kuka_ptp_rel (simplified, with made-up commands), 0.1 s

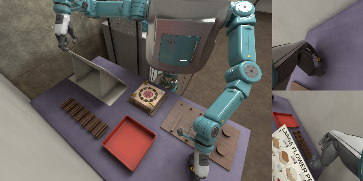R joints 133 102 -94 114 90 -85 10, 381 -491 324, 0 0 -100, 100 4 0, 29, tips 16 17 107, 16 77 107, 6 44 74. L joints 71 9 -78 44 34 -54 61, 682 137 -3, 0 -1 -100, -98 -21 0, 19, tips 17 -23 107, 17 -69 108, 7 -44 67. Torso joints 301. Base. Camera 830 -54 656, -61 -18 -77, -25 97 -3

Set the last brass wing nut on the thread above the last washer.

R: GRIP(29.4)
L: PTP_REL {A1 0.30, A2 0.55, A3 0.18, A4 1.30, A5 0.06, A6 -0.93, A7 0.11}
L: GRIP(4.2)
L: SET_middle({middle_x 0.0, middle_y 0.0, middle_z -0.9})
